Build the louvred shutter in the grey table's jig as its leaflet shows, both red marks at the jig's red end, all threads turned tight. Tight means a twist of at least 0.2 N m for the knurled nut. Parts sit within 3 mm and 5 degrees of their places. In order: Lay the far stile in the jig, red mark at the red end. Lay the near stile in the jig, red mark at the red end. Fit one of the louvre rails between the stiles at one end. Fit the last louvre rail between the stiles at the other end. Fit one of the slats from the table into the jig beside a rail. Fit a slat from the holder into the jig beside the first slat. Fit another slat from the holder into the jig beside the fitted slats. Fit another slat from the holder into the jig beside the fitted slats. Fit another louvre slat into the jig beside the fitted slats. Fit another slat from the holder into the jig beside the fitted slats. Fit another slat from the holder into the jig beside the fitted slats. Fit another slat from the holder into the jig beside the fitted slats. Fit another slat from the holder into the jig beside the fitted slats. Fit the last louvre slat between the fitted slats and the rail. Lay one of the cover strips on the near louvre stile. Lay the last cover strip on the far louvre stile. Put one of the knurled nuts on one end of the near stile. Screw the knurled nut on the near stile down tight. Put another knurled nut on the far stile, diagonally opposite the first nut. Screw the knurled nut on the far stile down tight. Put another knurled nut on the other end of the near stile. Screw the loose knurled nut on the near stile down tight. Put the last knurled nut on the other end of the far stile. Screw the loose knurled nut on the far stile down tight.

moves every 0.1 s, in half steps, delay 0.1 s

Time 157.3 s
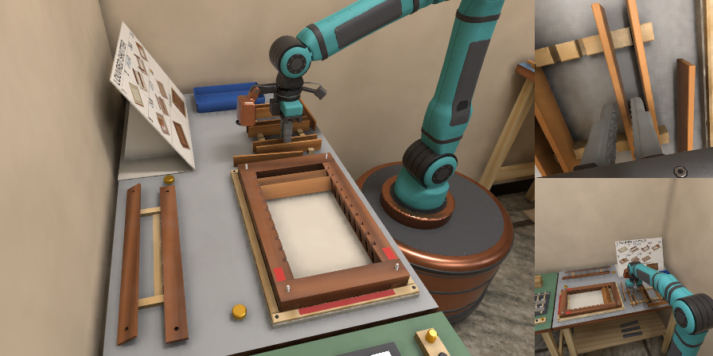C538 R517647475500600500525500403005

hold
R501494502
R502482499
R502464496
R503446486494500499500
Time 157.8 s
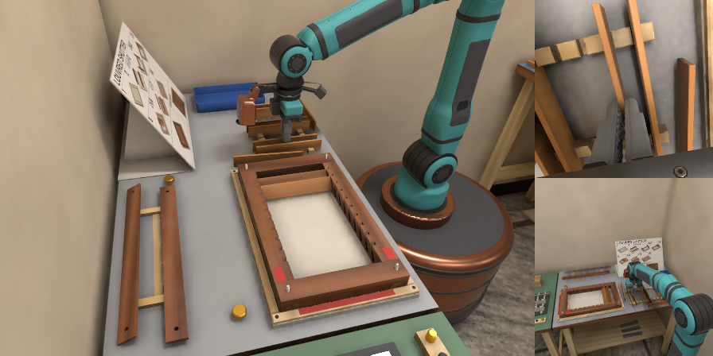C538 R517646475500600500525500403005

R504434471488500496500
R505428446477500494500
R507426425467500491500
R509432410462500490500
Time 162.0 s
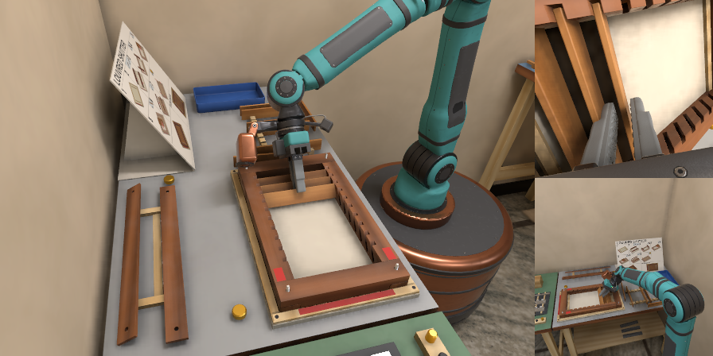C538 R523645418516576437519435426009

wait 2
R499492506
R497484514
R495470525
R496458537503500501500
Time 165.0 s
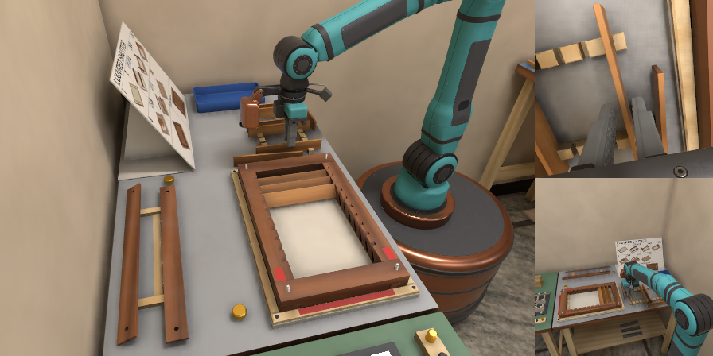C538 R519645469500600500525500403018

hold
hold
R501498502500500500482
hold
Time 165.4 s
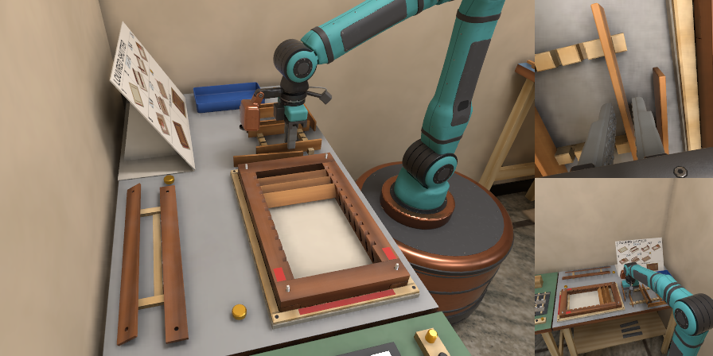C538 R519647469500600500525500403018

hold
hold
R502494499
R502482499
R502464496
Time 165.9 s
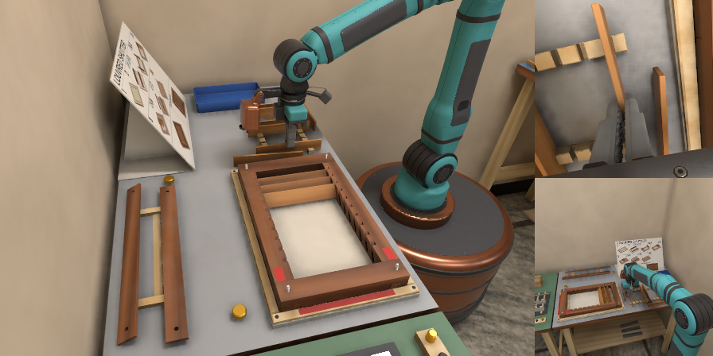C538 R519646469500600500525500403005

R503446486496500498500
R504434471489500498500
R505428446477500494500
R507426425467500491500
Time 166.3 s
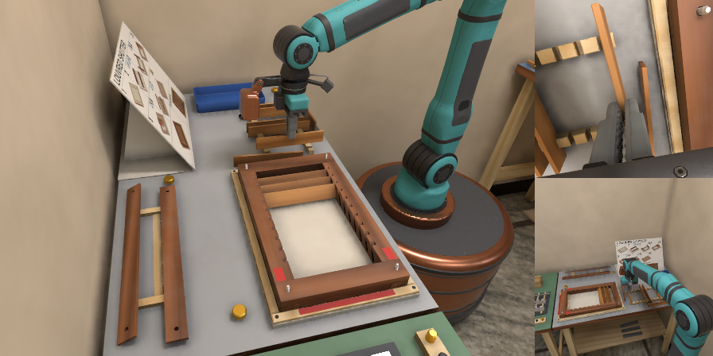C538 R520637466501600496525496403005

R508432408462500490500
R508442401459500489500
R508462398457500490500
R510488400456500489500
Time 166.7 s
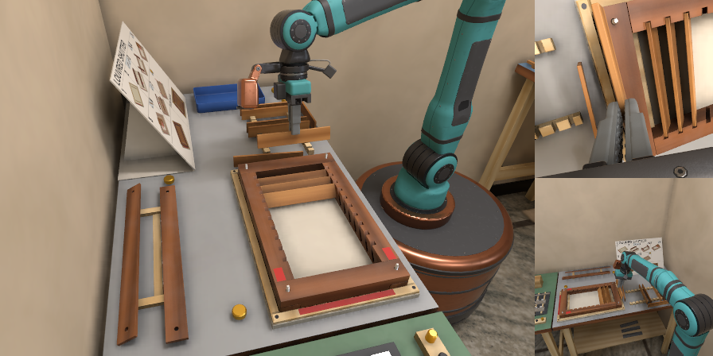C538 R521625448507596473524472407005

R510516400456500489500
R508538401457500490500
R506546409460500491500
R507544421466502492500
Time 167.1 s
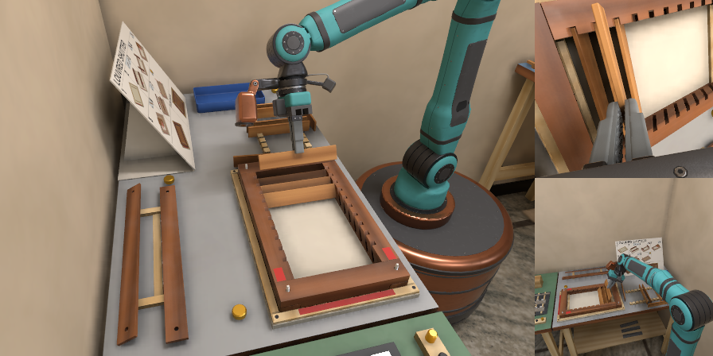C538 R522628429513585449522447418005

R507538442477502494500
R506532462
R505518482
hold
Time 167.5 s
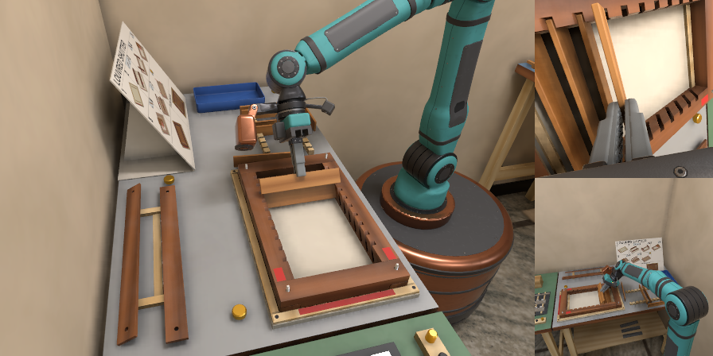C538 R523635419516577438519436426005

R503500501
hold
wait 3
R499498503497502502500
R499500503496504505500
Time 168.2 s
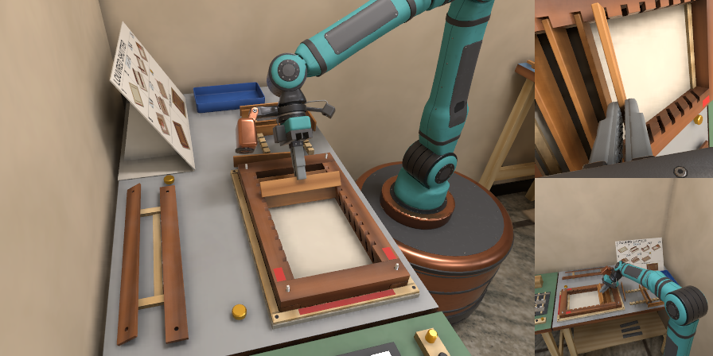C538 R523636419516577438519436426005

R501502502496504505500
R503504498
R505504497
R506502498
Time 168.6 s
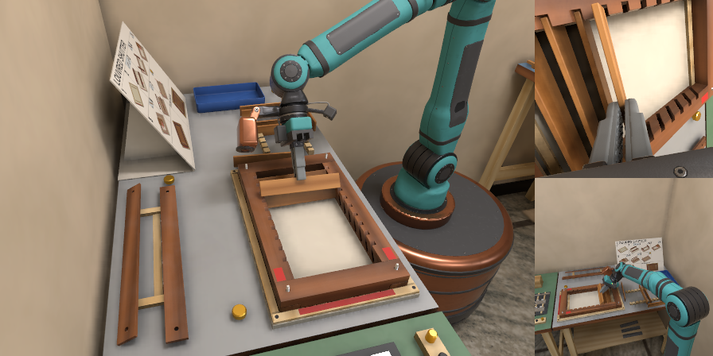C538 R523637419513576436519435427005

R505504497500500500500
R504504495501498497500
R502508492502496496500
R502512489
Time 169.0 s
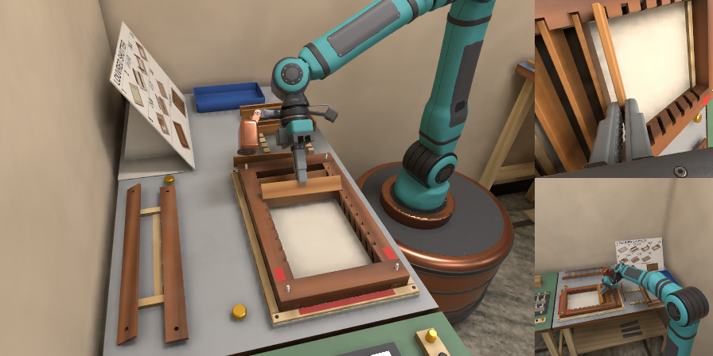C538 R524638418513576436519435427005

R503516486501498497500
R504518485
R505518487
R505516487
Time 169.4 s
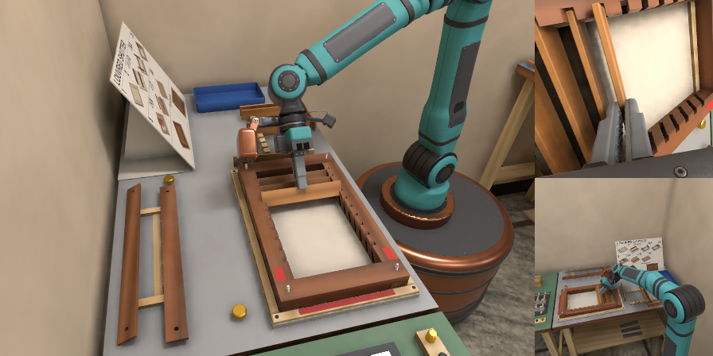C538 R524641415516576437519435427005

R505514489
R503510491
R504506495
R502504496
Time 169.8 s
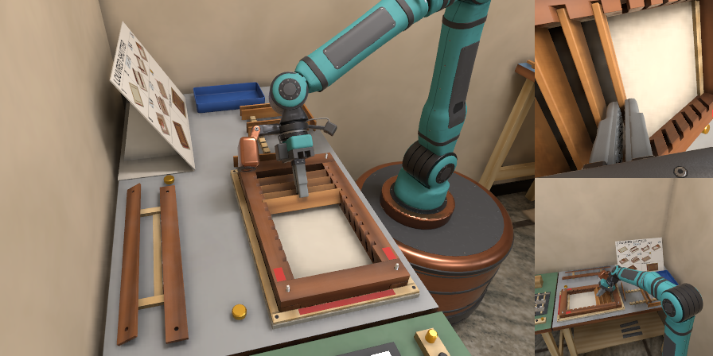C538 R525644412516576437519435427005

R503502498
hold
hold
R501498502500500500510
R501498502500500500505
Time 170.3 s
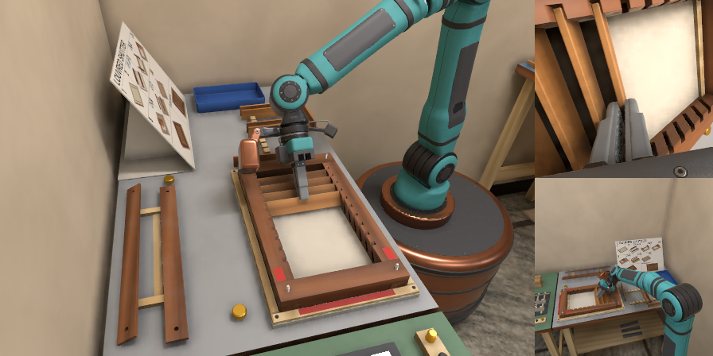C538 R525645412516576437519435427005

hold
hold
hold
hold
R501492504
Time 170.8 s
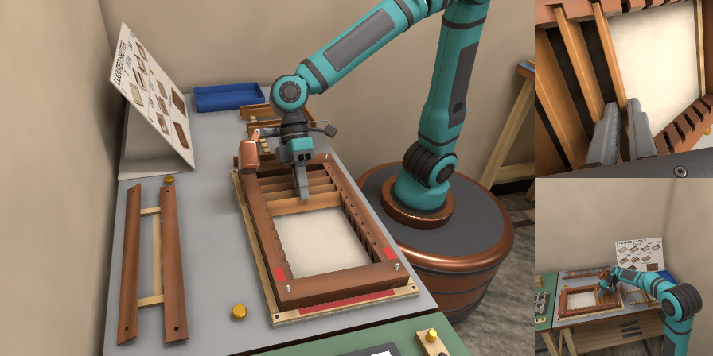C538 R525645412516576437519435426010

R499484513
R495472525
R490462538503500501500
R482460553512502504500
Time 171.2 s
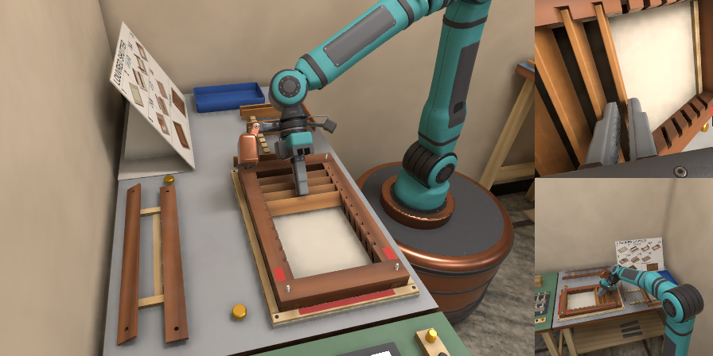C538 R524642414516576437518435426010

R476464564524502508500
R470470573534504508500
R464474579540504509500
R462482583543506510508
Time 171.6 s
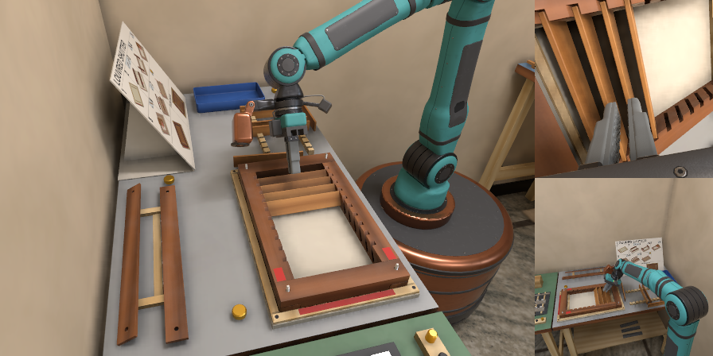C538 R519636426512585449519448417010

R463490585543506510500
R464502587543504510500
R464512587543504510500
R464518582542504508500
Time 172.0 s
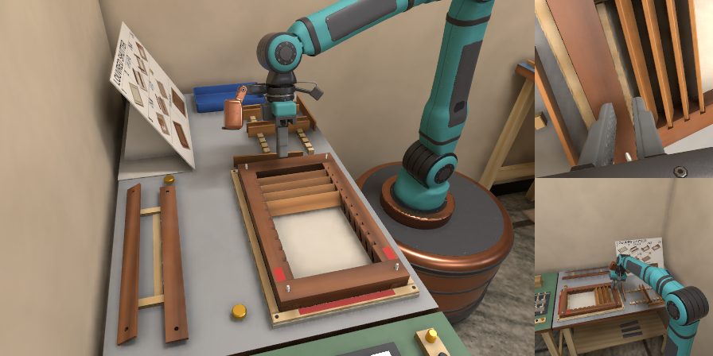C538 R512635442505596473519473406018

R466522576539504508500
R474522561532504505500
R484518544522502504500
R492512527514502503500
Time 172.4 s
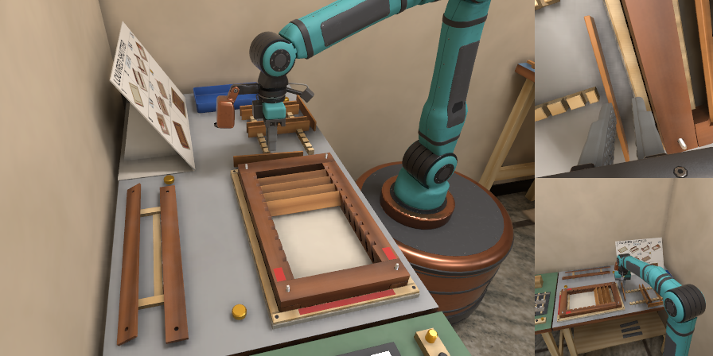C538 R506639455501600495517495402018

hold
R501502504
hold
hold
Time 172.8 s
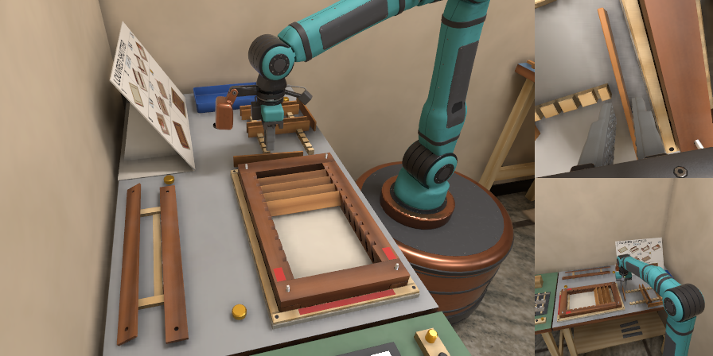C538 R505640457500600500516500401018

R500498500
hold
hold
R501498502
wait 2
R501506502
R501514502
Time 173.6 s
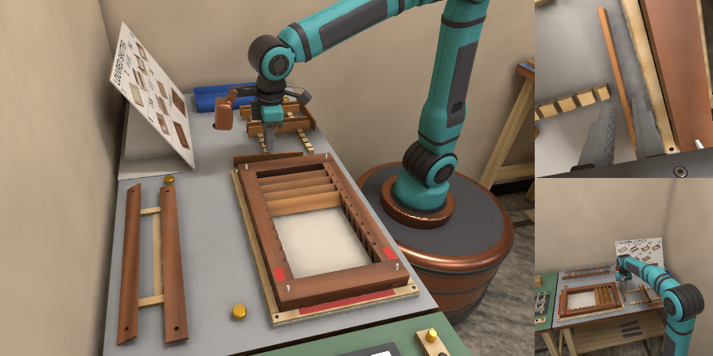C538 R505641457500600500516500401018

R501524502
R503526501
R503524501
R501520502
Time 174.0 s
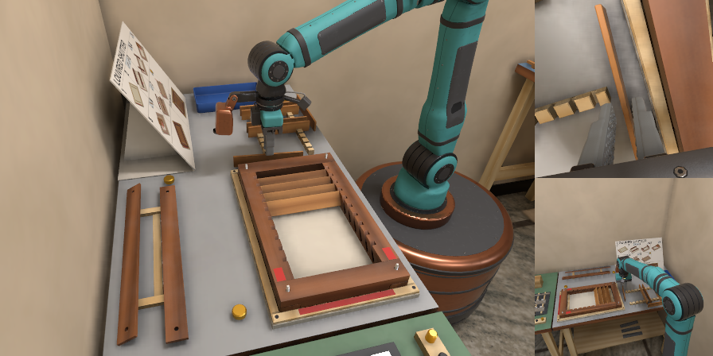C538 R505645457500600500516500401018

R501512502
hold
hold
R501496502500500500482
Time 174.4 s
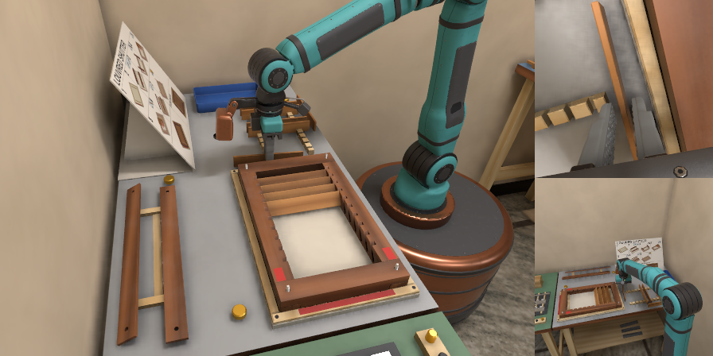C538 R505648457500600500516500401018

hold
hold
hold
R503494501
R503482501
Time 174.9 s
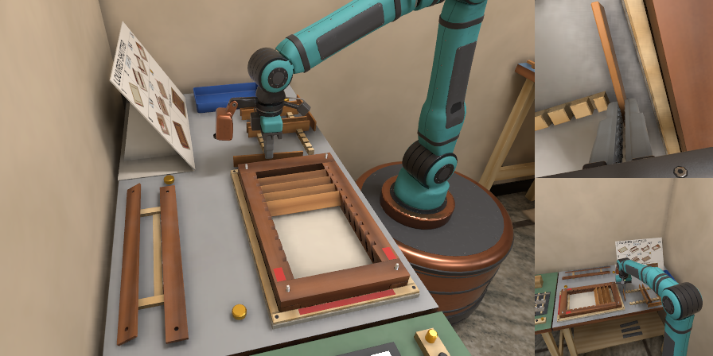C538 R505648457500600500516500401005

R503464498
R508446487496500501500
R514434474490498499500
R523426451478496496500
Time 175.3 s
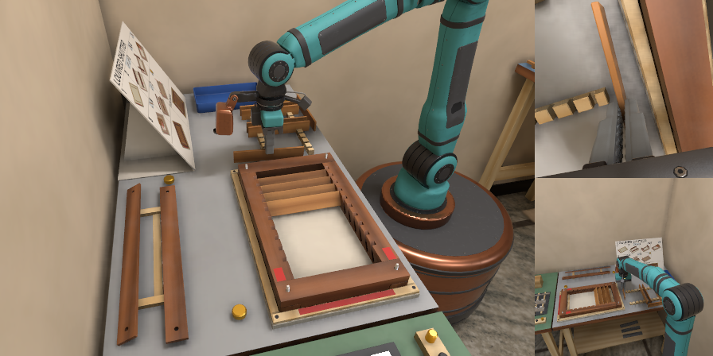C538 R506643457500600499516499401005

R532424433467496493500
R536428418460496491500
R540438413458496492500
R539462411457494490500
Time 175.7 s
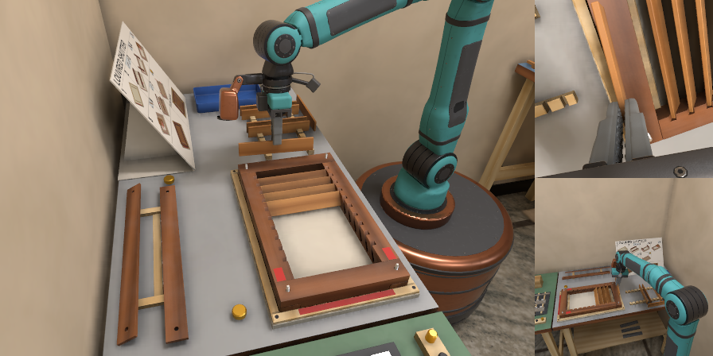C538 R511629445503598482518481403005

R541486410456494491500
R541514410456494491500
R542534412457496490500
R539544421460496491500
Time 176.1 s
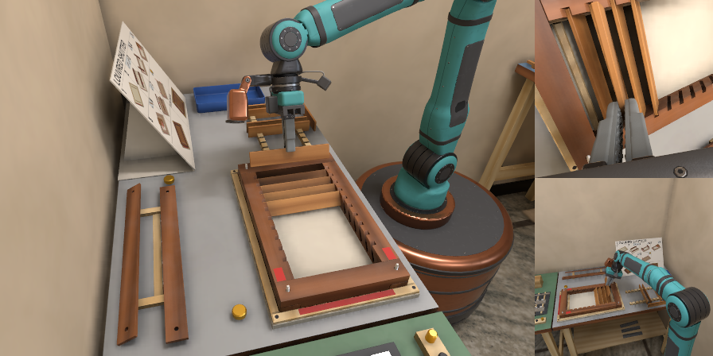C538 R518626428510590457520456413005

R534544432466498492500
R525538447477498494500
R516530463
R508518483
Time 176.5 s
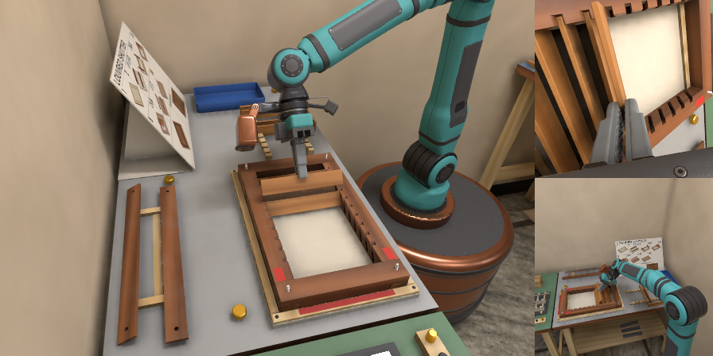C538 R524634414515578439519437425005

R504506495
hold
hold
hold
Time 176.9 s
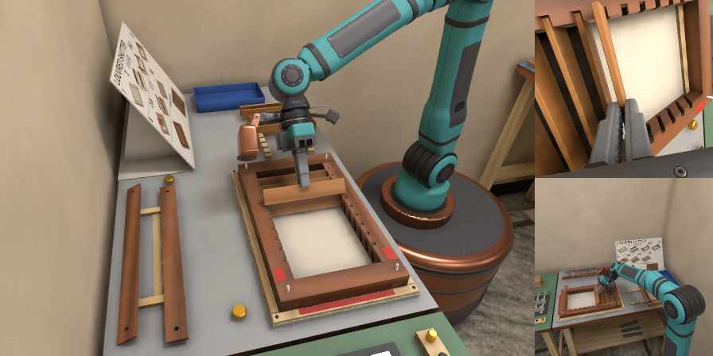C538 R525636412516577438519436426005

hold
hold
R502498503
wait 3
R501498502497502502500
R501498502496504505500
R502500499496504505500
R502502496
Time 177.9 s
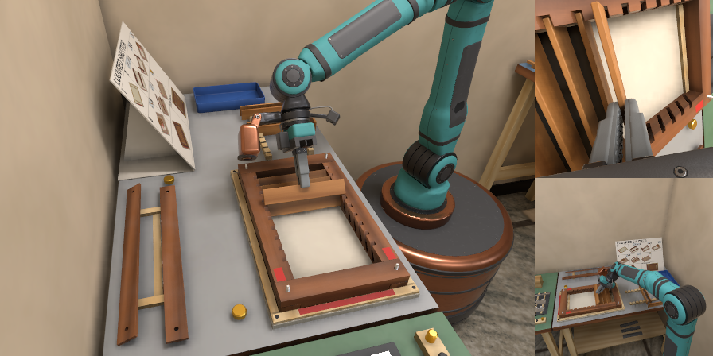C538 R525637412514576437519435426005

R505504497
R506502498
R504502499
R502504496502498499500
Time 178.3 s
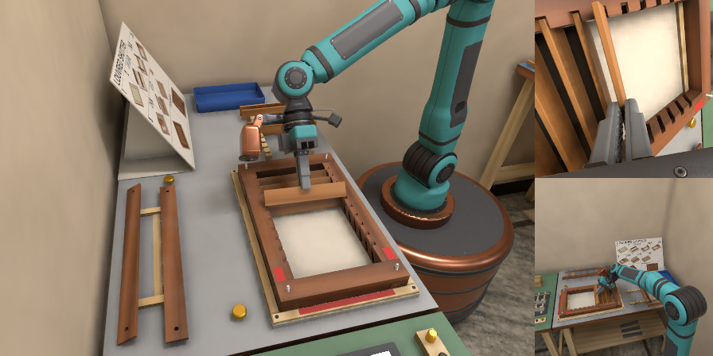C538 R525637411513576436519435427005

R502510492502496496500
R504514488
R504516485501498497500
R504516485
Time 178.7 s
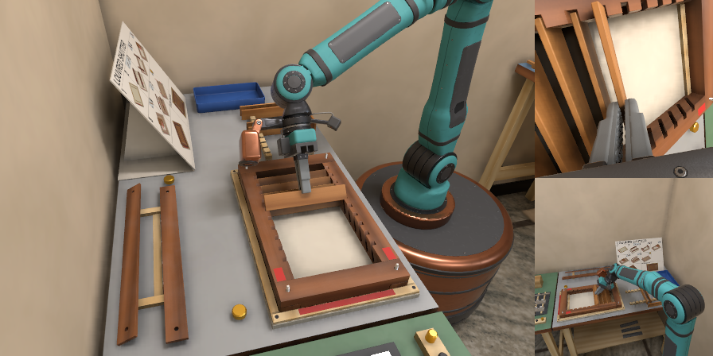C538 R525639410515576437519435426005

R504516485
R504516488
R505514489
R504510492
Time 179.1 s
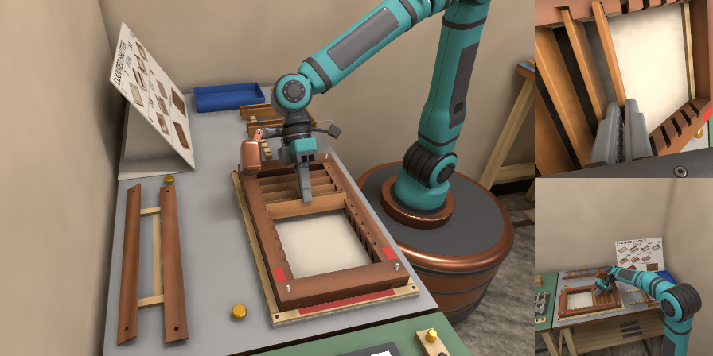C538 R526643407516576437519435426005

R504508495
R502504496
R503502498
hold
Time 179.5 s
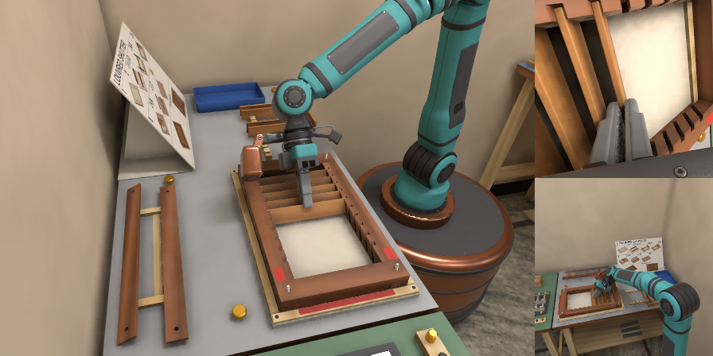C538 R527645405516576437519435426005

hold
R501498502500500500510
R501498502500500500505
hold
hold
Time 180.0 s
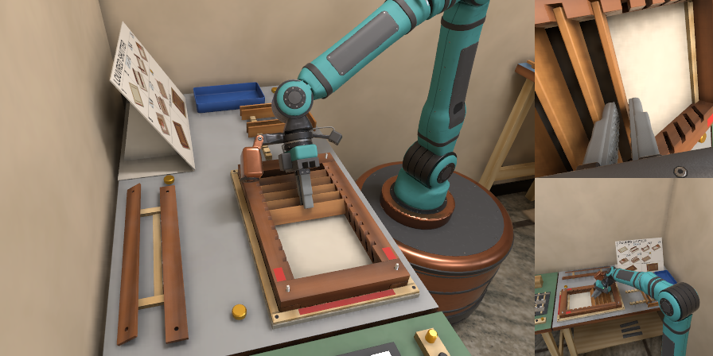C538 R527645405516576437519435426010

R502492506
R499482513
R495468525
R492454539
R489450558504500502500
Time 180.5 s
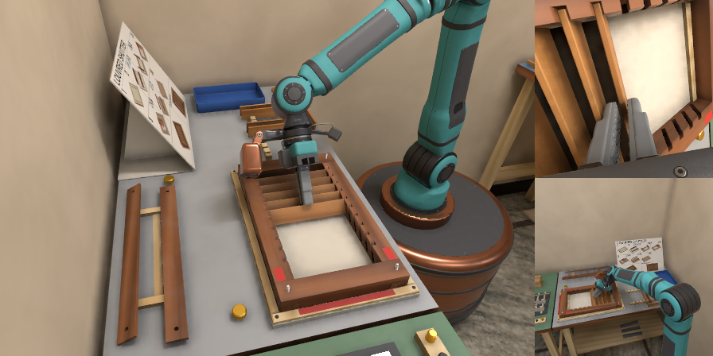C538 R526643407516576437519435426010

R485458582511500505500
R483474603519500507500
R482490620526500507500
R482502628531500506506
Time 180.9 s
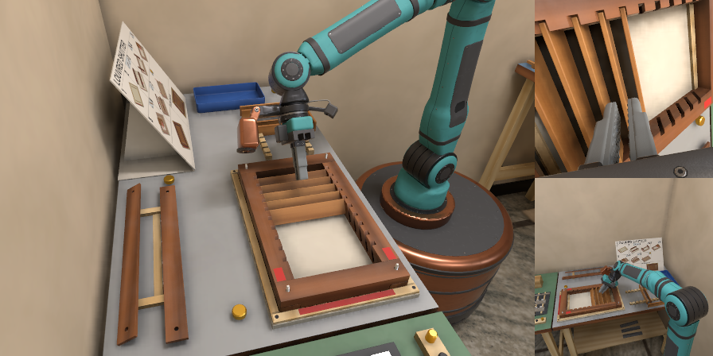C538 R523635421514580441520440423010

R483506629532500508500
R483508629534500508500
R483508629534500508500
R483506629534498508500
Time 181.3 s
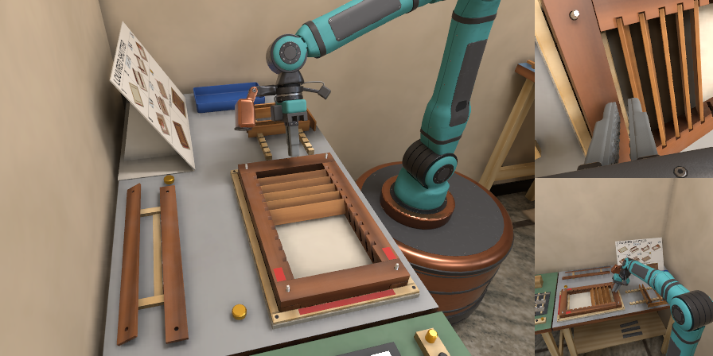C538 R520636444510590458522456413016

R483506632533498509500
R483506632533500509500
R483506632533500509500
R483504625532500508500
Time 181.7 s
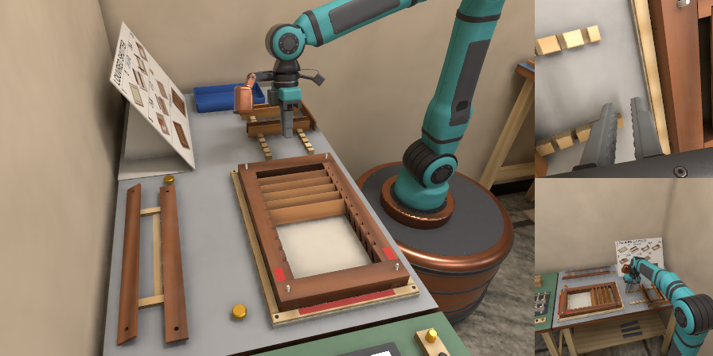C538 R517638469505597477524476406016

R485502614531500506500
R488504593525500505500
R491506566519500504500
R495508539512498504500
